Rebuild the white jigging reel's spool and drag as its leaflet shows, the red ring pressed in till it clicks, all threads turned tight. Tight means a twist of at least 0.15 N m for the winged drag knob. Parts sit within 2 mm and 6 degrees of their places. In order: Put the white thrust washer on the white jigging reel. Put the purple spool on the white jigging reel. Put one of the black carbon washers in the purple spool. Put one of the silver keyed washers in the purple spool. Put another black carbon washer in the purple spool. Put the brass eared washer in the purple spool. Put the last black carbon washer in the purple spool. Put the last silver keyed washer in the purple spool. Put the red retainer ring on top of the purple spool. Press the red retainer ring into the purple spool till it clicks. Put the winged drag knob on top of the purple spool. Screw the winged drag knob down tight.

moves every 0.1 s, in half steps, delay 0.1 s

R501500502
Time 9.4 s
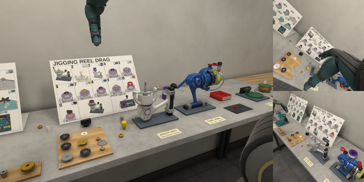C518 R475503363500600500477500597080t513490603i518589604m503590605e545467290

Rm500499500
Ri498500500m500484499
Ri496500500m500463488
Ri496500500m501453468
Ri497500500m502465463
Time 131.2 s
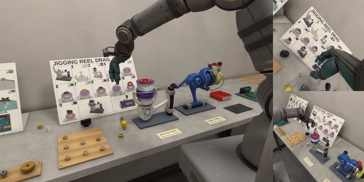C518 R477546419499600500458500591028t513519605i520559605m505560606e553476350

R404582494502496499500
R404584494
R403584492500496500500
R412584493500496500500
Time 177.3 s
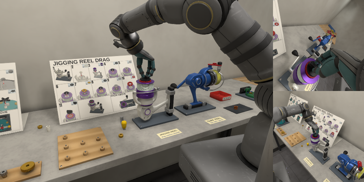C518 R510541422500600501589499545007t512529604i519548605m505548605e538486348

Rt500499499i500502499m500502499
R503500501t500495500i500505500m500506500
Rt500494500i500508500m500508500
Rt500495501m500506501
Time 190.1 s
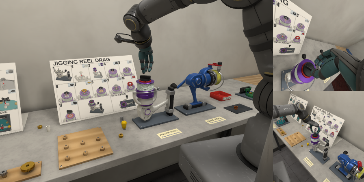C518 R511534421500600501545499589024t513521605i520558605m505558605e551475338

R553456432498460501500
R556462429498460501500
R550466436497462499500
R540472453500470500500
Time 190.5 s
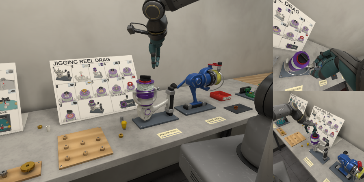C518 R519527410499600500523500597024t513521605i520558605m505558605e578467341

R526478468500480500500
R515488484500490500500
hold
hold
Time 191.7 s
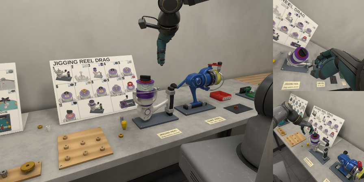C518 R523523404500600500511500599024t513521605i520558605m505558605e596470348

done
